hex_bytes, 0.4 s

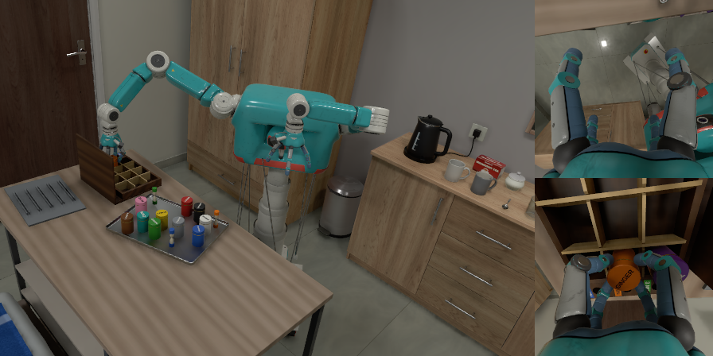R -553 1005 1696, 1 100 -1, -100 1 3, 43, tips 0 -28 123, 27 0 124, 0 29 123, -29 0 123. L 165 763 1392, 0 100 0, -99 0 10, 126, tips 0 73 123, 73 0 123, 0 -73 123, -73 0 123. Base. Camera 1071, 6 51 86, 99 -12 0

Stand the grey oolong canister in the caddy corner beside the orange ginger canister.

8068018058008008009718007D27FF82D8007FF8008167FF7EA8007FF800800800800800800000800800800800800800800800800800800800800800800
